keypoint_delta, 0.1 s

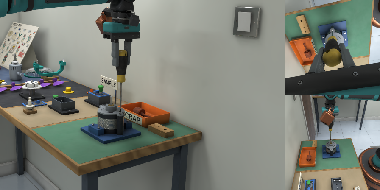R -59 188 1130, 0 100 0, -76 0 -65, 33. Camera 442, 1 25 97, 100 -4 0

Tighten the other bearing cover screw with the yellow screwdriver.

R501501500504500470498501531
